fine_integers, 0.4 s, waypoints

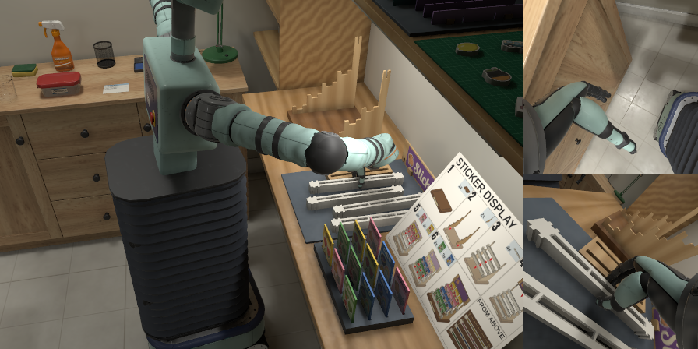R 473 -254 898, 0 1 -100, 18 98 1, 28, tips 12 19 105, 17 59 105, 4 60 105. L 68 430 752, -24 -52 -82, -34 -74 57, 81, tips 13 10 103, 18 -89 104, 3 -90 105. Base. Camera -162 -1284 1844, 24 75 -62, 95 -32 -1
47284,-25440,89775,2777,31255,148,2792,1249,1890,10474,1746,5933,10514,382,5952,10499,6793,43015,75154,24788,-5464,-1732,8060,1272,1033,10331,1781,-8903,10426,342,-8952,10525,0,0,0

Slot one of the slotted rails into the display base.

47081,-26497,88876,2770,31243,133,2839,1261,1835,10439,1748,5918,10513,386,6020,10496,6788,43024,75152,24796,-5464,-1731,8060,1272,1032,10332,1784,-8903,10426,342,-8953,10525,6,7,-1
